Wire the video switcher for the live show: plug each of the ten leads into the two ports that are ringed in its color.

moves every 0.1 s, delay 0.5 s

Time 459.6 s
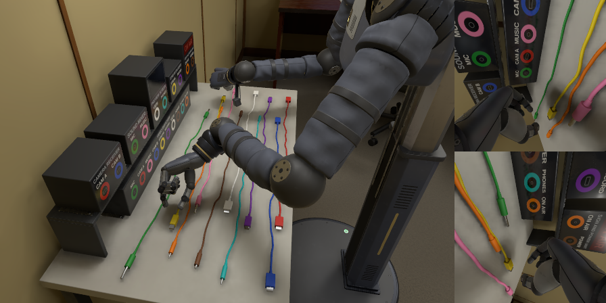C538 R496654550514566574402500518013t515527624i515566625m506544575r490540567l478539560e592618528 L466654393486566426598500481012t514473624i515434625m506457575r490460566l478461559e532600355

hold
hold
hold
R500503500 L500503500t501498500
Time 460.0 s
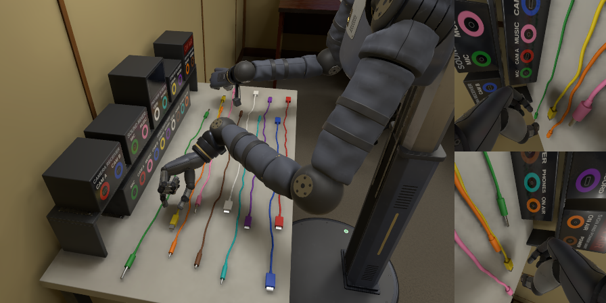C538 R496654550514566574402500518013t515527624i515566625m506544575r490540567l478539560e592618528 L466654393486566426598500481012t514473624i515434625m506457575r490460566l478461559e542609359

R500507500 L500507500t501492499i501506499m500500498r500500499l501500499
R499513499500501500500 L501513501t501497500i501501500m500500499r500499500l501500500
R499519499 L501519501t501492498i501507498m500500498r500499498l500500499
R500521500500501501500 L500522500t500505501i499497501m500500501r500500501l500500501
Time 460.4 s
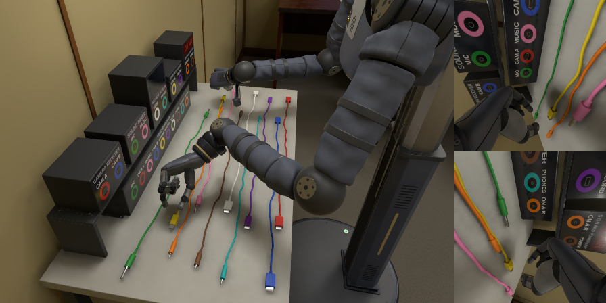C538 R496654550514566574402500518013t515527624i515566625m506544575r490540567l478539560e592618528 L466654393486566426598500481012t514473624i515434625m506457575r490460566l478461559e543609359

R501520500 L500521500
R500515500 L500515501
R500510500 L500509500
L500505500
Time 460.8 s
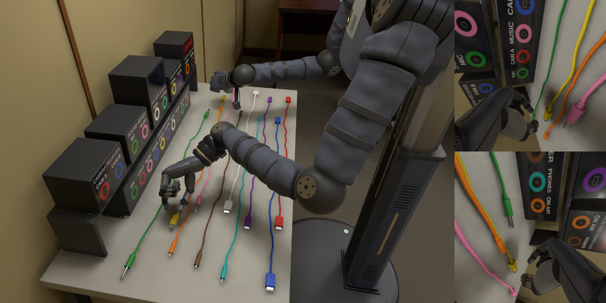C538 R496659550515566574402500519013t515527624i515566625m506544575r490540567l478539560e591618527 L466658393486565426598500481006t515468624i516437624m506457573r490460565l479461559e543610360

hold
R500500500 L501500500
hold
hold
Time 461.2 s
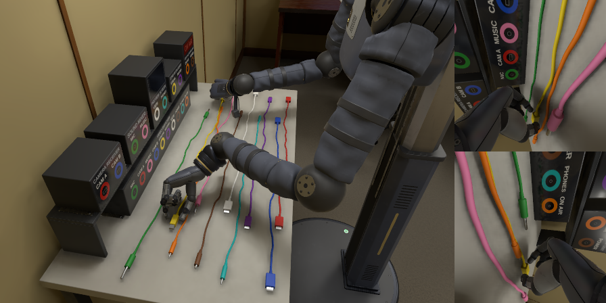C538 R496666550515566574402499520013t515527624i515566625m506544575r490540567l478539560e591619525 L466666393486565426598500481011t515472625i515434625m506457574r490460566l479461560e544611363

hold
Rt500503500i500497500 Lt500494500i500504500
Rt500504500i500496500 Li500505500
Rt500504500i500496500 Lt500494500i500505500
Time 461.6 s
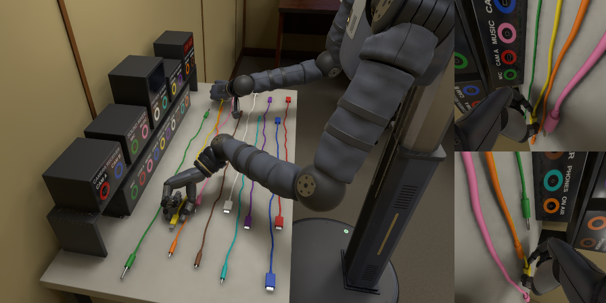C538 R496667550515566574402499520013t515527624i515566625m506544575r490540567l478539560e591619524 L466667393485565426598500481012t515472625i515434625m506457574r490460566l479461560e544612363

Rt500504500i500495500 Lt500495500i501505500
Ri500496500 Lt500495500i501506500
Rt500503500i501495500 Lt501495498i501506498
R500498500t500501500i500499500 L501498500t501487495i502513495m500500497r500500497l500500498
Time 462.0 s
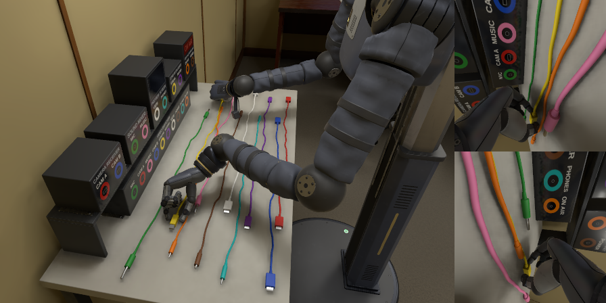C538 R496667550515566574402499520012t515528624i515565625m506544574r490540567l478539560e590619524 L466667393486566426598500481008t515470625i515436626m506457574r490460566l479461560e544612363

R500496499t500506498i501493497m500500499r500500499l501500499 L501496501t502481492i503518492l501500497
R500493498t501514495i502486494m500500497r500500497l501500497 L500493502t501488496i501511496m500500497r500500497
R500491498t501511496i502489496 L500490502t501491497i501508497m500500497r500500497l501499497
R500488497t501508498i501493498m500500497r500500497l501500497e499498504 L501488502m500500497r500500497
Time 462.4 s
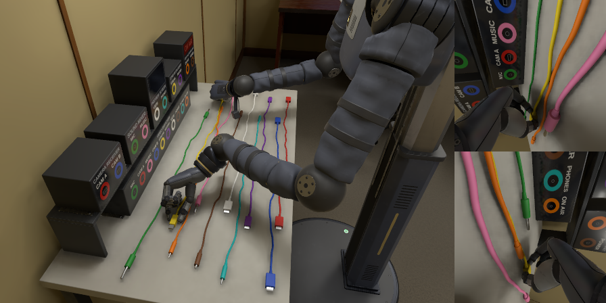C538 R496667550515566574402499520005t515532624i515560626m506544574r490540567l478539560e590619524 L466667393485565426598500481003t515466625i516439626m506457574r490460566l479461560e544612363

R500488497m500500497r500500497 L501488503m500500497r500500497l500500498
R499490497m500500497r500500497l500500498 L500491502m500500497r500500497l500500498
R499494498m500500497r500500497l500500498 L500494502
L500497500m500500497r500499497l500499498
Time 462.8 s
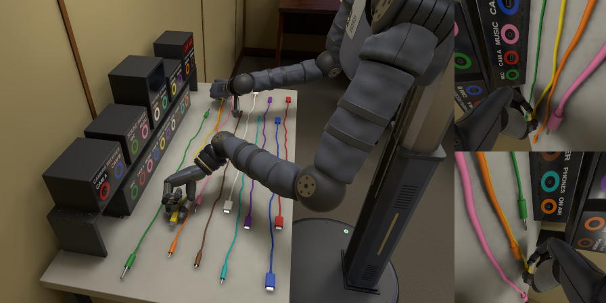C538 R496665549515566574402499520003t515533624i516558625m506544573r490540565l479539558e591619524 L466665394485566426598500481002t515465624i516440625m506456571r490460563l479461557e544611363

R500499500m500500497r500501497l500501498 L500499500
Lm500500497l500499498
Rm500500497r500501498l500501498 Lm500499498r499499499
L500499501500501501500
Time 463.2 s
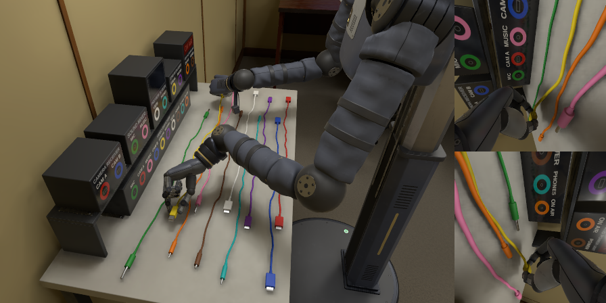C538 R496660548514566574402499520004t515533624i516559625m506544569r490540561l479539555e591618526 L466660395485566426598500481002t515465624i516440625m507456567r490460559l479460554e544611362

R501497498500498500500m500500497r500501498l500501499 L501496502500502501500
R501494496500496500500 L503493504500504500500r500498499l500499500
R501488493500493500500 L505486509500508500500
R501482490500490500500m500501500r499502499l500501499 L506480513500512500500
R501477486500487500500 L507474517500515500500
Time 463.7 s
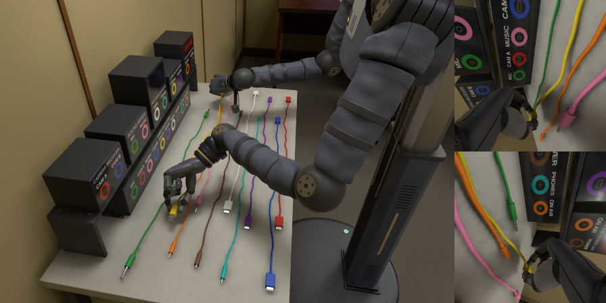C538 R496660548515566574402499520004t515533624i516559625m507544566r490541558l479540553e590618526 L466660395485566426598500481002t515465624i516440625m507456564r490459557l478459551e544611362

R501474483500484500500 L509471521500518500500
R501472480500483500500 L510471525500519500500
R501473478500483500500t502509497i502491497 L510473527500518500500t502489497i502511497
R500475477500483500500t501508498i501492498 L510478527500518500500t501491497i501509497m500500499e493492491
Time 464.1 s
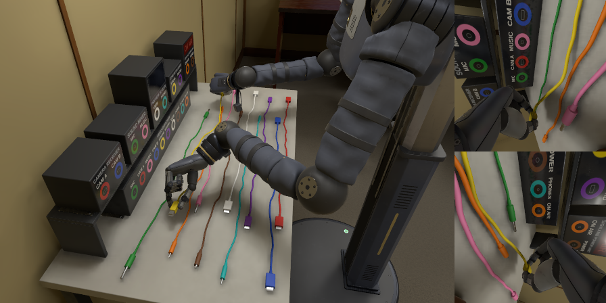C538 R496657547510566575401500514004t515533624i516559625m507544563r490542556l478541551e593618527 L467657397480565427597501474002t515465624i516440625m507455563r490457556l478458551e544610360

R499477477500483500500 L509482525500518500500
R499482479500483500500 L509487523500519499500t501490497i501510497
R499486482500483500500 L509490522500519499500t501491497i501509497
R499488483500483500500t501509498i501491497 L509492523500519500500
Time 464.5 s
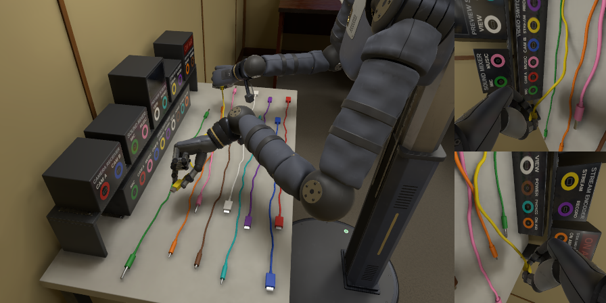C538 R495646539493565575400499492004t515533624i516559625m507545563r490543556l478542551e598616533 L470645406462565434587501451002t515465624i516440625m507455563r490457556l478458551e544607354

R499489482500483500500t501508498i501492497 L509493526500518500500
R499490481499483500500 L509494527500518500500t501491498
R499491479499483500500 L509495528500519500500
R498491478500483500500 L509495528500519500500
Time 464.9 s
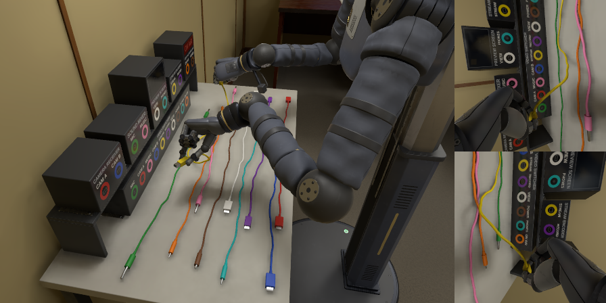C538 R495637529474565571406500466004t515533624i516559625m507545563r490543556l478542551e600612540 L474637418446565447570500429002t515465624i516440625m507455562r490457556l478458551e542604350

R498490477500483500500 L509495529501519500500t502489497
R498490477500482500500t501509497i501491497 L509495528501518500500t502487496i502512496e486491501
R497491478500482500500t501508498i501492498 L508496526500518500500t502485495i502514495e484489501
R497492480499483500500t501509497i501491497 L505498523500519499500t502483494i503516494e485489499
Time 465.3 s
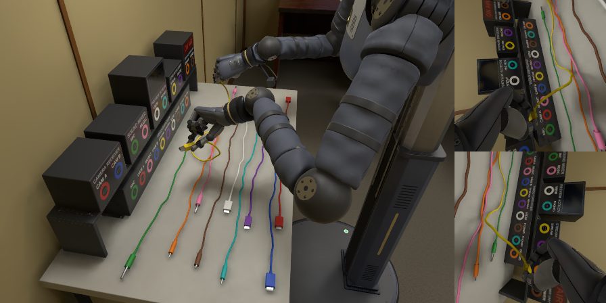C538 R494632521457565562417500444004t515533624i516559625m507545563r490543556l478542551e600607548 L477634430433565464548500412003t515466624i516440625m507455562r490457556l478458551e540602348

R496493481499483500500t502511496i502489496 L501503521500519499500t502482493i503518493e486489499
R496494485500483499500t502513496i502486495 L494512521500516500500t503480492i504520492e486492505
R493495488500483499500t502511497i502489496 L487523521500512500500e487497512
R484498489500484500500t501513496i502487495 L478533516500509500500i503520492e489500514
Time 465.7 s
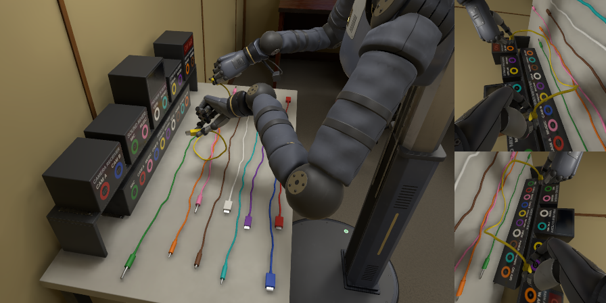C538 R492628511442565550435500424004t515533624i516559625m507545563r490543556l478542551e597602554 L481632443426565484522500402002t515465624i516440625m507455562r490457556l478458551e535599349

R475500489499486500500t501511496i502489496 L473539509501507499500e491501514
R470504493499489500500t501513496i502487496 L473538504501505499500e492501513
R470506499500492500500t502515495i503485495 L477532503500504500500e492500514
R478506503500495500500t502517494i503483493 L484522502500503500500
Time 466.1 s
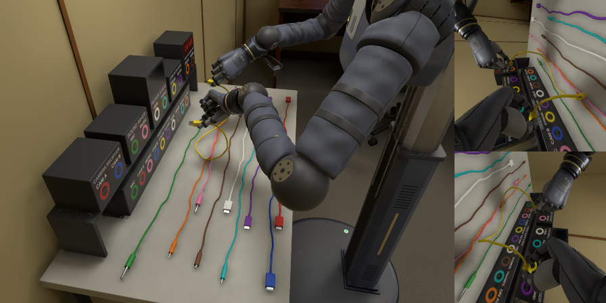C538 R490625502432565533456500410003t516534624i516559625m507545563r490543556l478542551e591596561 L481633453424565503495499400001t515464624i516440625m507455562r490457556l478458551e529595350

R487503503500497500500t502515495i502485494 L492513501500502500500t503484494i502517493
R496502502500498500500t501509497i500492497m500500499 L497505501t503486495i501515494
Rt501508498i501493498 Lt503493498i501509497
Li501508498
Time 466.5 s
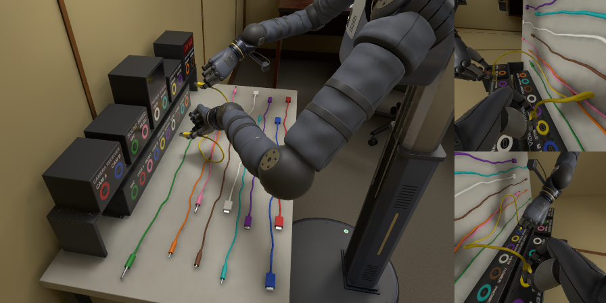C538 R480625497427565519475500403004t515534624i516558625m507545563r490543556l478542551e580589564 L471649459425565512485500401001t515464624i517440625m507455562r490457556l478458551e525595356

L500500499t502491498
R499500500t501508498
R497501500499500499500 L498501500500501501500
R495501500498500497500 L495502501
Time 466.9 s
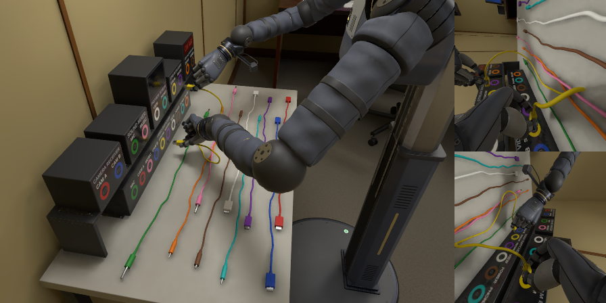C538 R474627498426565515481500402004t515533624i516558625m507545563r490543556l478542551e574586564 L466655460426565514481500402002t515465624i516440625m507455562r490457556l478458551e523595359

R491502501498500496500 L492504501501501501500
R489504502498500495500 L489504501501501501500
R488503502498500496500 L488504501500501502500t500492497i501510497
R488502502498500497500 L489503502
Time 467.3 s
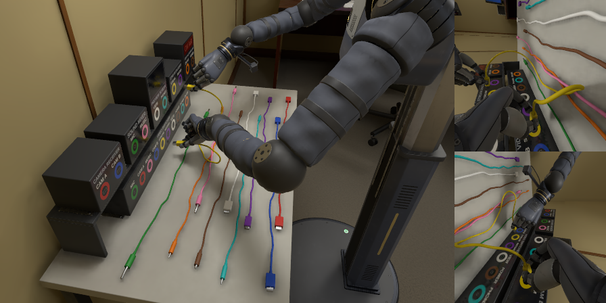C538 R474627498426565514481500402004t515533624i516559625m507545562r490543556l478542551e574586564 L466655459426565514482500402002t516465624i516440625m507455562r490457556l478458551e523595359

R491501502499500498500 L491501502
R493499502 L493500502501500500500
R495499501499500500500 L495500501
R496500501498500500500 L496500500502501500500
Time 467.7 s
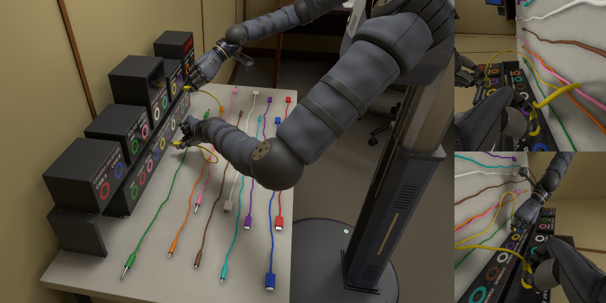C538 R470628499429569513481498402004t515533624i516559625m507545562r490543556l478542551e570585564 L463657460425564516480500402002t516465624i516440625m507455562r490457556l478458551e522595361

R497500501497500501500 L496500500503500500500
R497500501496500501500 L497500500504500499500
R498500500 L498500502
R497500499500499500500 L498500502500500500500
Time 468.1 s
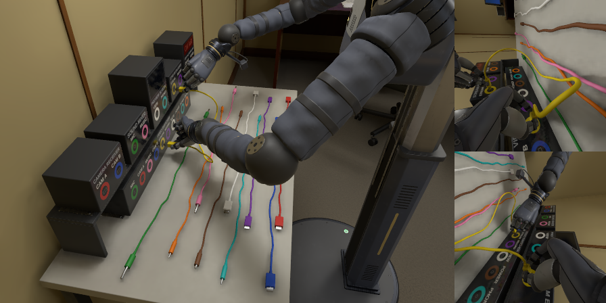C538 R466629500431572511481497402004t515533624i516559625m507545562r490543556l478542551e566583563 L459658461424563516479500402003t516466624i516440625m507455562r490457556l478458551e520594363

R497500500502499500500 L498500501498500501500
R498500502503499500500t500509497i501491497 L497500499498501501500t501490497i502510497
R498500503501500500500t501511496i502489496 L497500497t501488496i502512496
R498500503498500500500t501513495i502487495 L497500497501500500500t500485495i502514495
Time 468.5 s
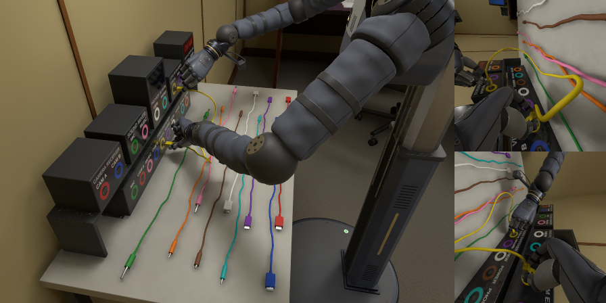C538 R465629500431572508481493402004t515533624i516559625m507545562r490543556l478542551e566583563 L457658461425563519479504402003t515466624i516440625m507455562r490457556l478458551e520594364

R498500502t501515495i503485494 Lt501484495i503516494
R498500500501500500500t501517494i503484493 L498501500500500500500t501482494i503518493
Rt502519493i503482492 L498501501t502480493i503520492
hold
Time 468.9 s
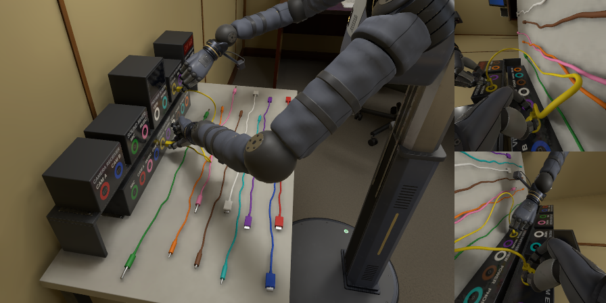C538 R464628500431572509482495402004t516533624i516559625m507545562r490543556l478542551e565582563 L457657461424563519478503402002t516466624i516441625m507455562r490457556l478458551e519594364

Ri503482493
hold
Rt502523491i504479491m500500501 Lt502476491i504523490m500500501
R498500500t503530486i506471485 L498500501t503469485i506530484
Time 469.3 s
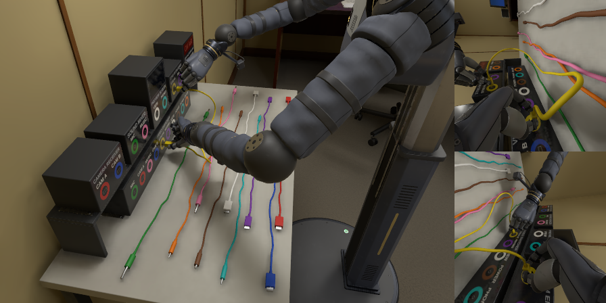C538 R464628500431572508482494402003t516534623i517558625m507545562r490543556l478542551e565582563 L456657461425563520478504403002t515465624i516441625m507455562r490457556l478458551e519593364

R497500500501501500500t503531486i506470484 L498500501500499500500t504468484i506531483
R496500501503500500500i506469484 L497500501500500500500t503467484i504532482
R496501501503498500500 L496500500499502500500
R495501501503498499500t503531485 L494500500
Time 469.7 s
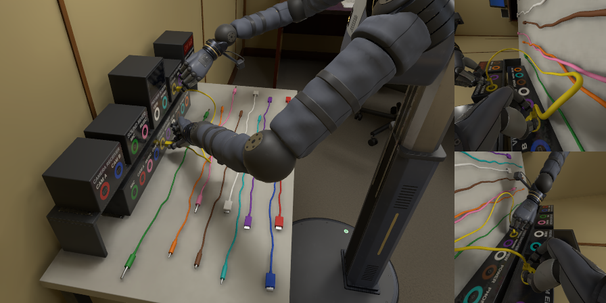C538 R464628500431572508482494402003t516534623i516558625m507545562r490543556l478542551e565582563 L456657461425563520478504403001t516465624i516441625m507455562r490457556l478458551e519593364

R494502501 L493500501498500500500i506532483
R493501500502501500500 L494501503498499500500
R493500500 L494501503498499501500
R493501502502499500500 L493501501499501501500
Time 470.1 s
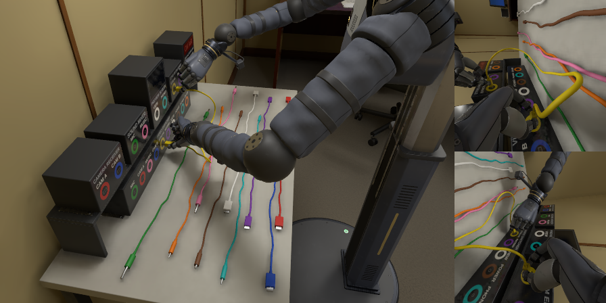C538 R464628500431572510483497402002t516535623i516558625m507545563r490543556l478542551e564582562 L456657461425563519478504403001t516464624i516441625m507455563r490457556l478458551e519593364

R493501504501496500500 L492501499499504500500
R493501505501495500500 L492501498499505500500
R493501506501495500500e495491503 L492501497500505500500
R493501504501499500500 L492501500500501500500
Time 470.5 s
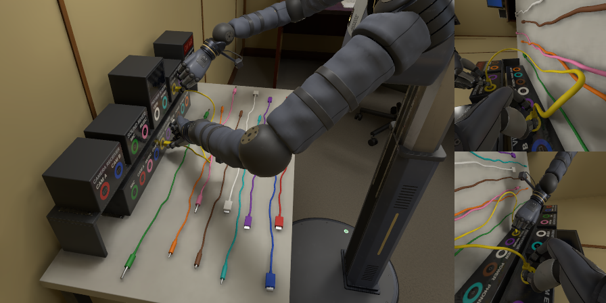C538 R463629500432572512483500401002t517535623i517558625m507545563r490543556l478542551e563582562 L455657461425563518477501403001t516464624i516441625m507455563r490457556l478458551e516591365

R492501501500503500500 L492501502500497500500
R492501500500504500500 L492501503500496501500
R492502500500504501500 L492501504499496501500
R493501502500501501500 L492501502499499500500
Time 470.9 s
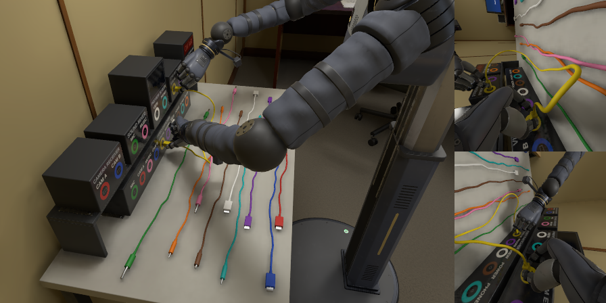C538 R463629501431572509489501401002t517535623i516558625m507545563r490543556l478542551e562580562 L455657461425563521472500404001t516464624i516441625m507455563r490457556l478458551e514588366

R494501503500498500500 L492500500500502500500
L491501499
Rt501530486i506468483
hold
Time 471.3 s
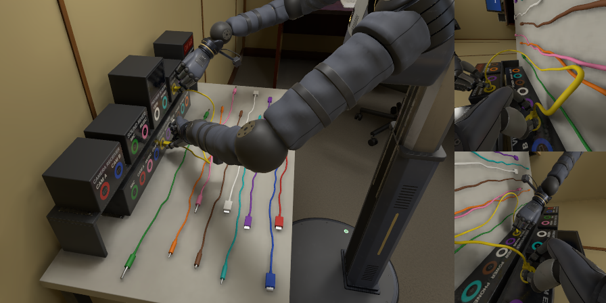C538 R462628500432572511486502401002t517535623i517558625m507545563r490543556l478542551e561579562 L455657461425563520475500403001t517464624i516441625m507455563r490457556l478458551e514589366

hold
R497500501t500523490i504475488 L497500500t501475489i504525488
R499500500t500508497i502491497 L499500500t500491497i501509497
R499500500499500500500t500499500i499501500 L499501500t500501500i500499500
